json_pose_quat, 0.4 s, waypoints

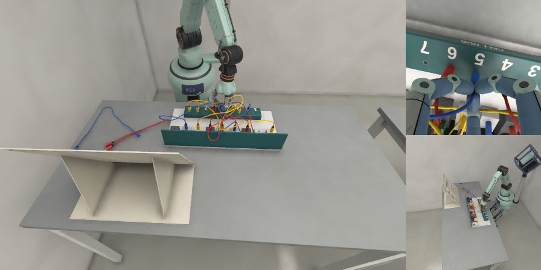R 407 127 73, 8 -10 -99, 48 87 -5, 3, tips 0 -8 133, 9 5 134, -9 5 133. Base. Camera 1130 -36 688, -67 6 -74, 11 99 -2
{"arm": {"position": [0.407, 0.127, 0.073], "rotation": [0.049, 0.249, 0.967, -0.037], "gripper": 0.003, "thumb": [0.000, -0.008, 0.133], "index": [0.009, 0.005, 0.134], "middle": [-0.009, 0.005, 0.133]}, "base": [0.000, 0.000, 0.000]}

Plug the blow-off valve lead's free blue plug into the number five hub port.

{"arm": {"position": [0.407, 0.126, 0.061], "rotation": [0.049, 0.249, 0.967, -0.038], "gripper": 0.000, "thumb": [0.000, 0.003, 0.126], "index": [-0.005, -0.003, 0.122], "middle": [0.006, -0.003, 0.122]}}
